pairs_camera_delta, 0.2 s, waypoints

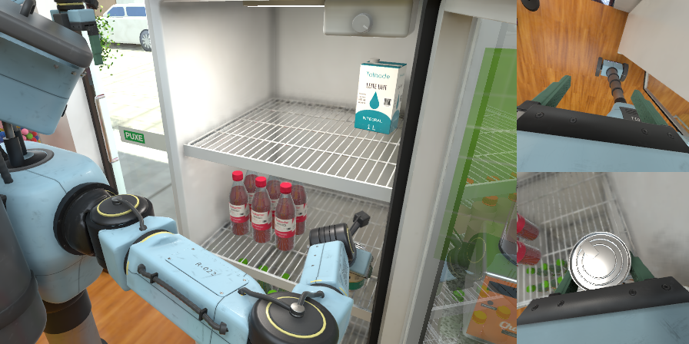R 214 218 837, 38 41 83, 84 23 -49, 73. L -470 -304 968, 2 89 45, 87 20 -44, 110. Camera 1774, -2 -89 -45

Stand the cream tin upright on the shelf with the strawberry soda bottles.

R: position x=+16 y=-4 z=+37 rotation rx=-0.1 ry=-0.1 rz=-0.4 grip=-13 | L: position x=-1 y=+0 z=+0
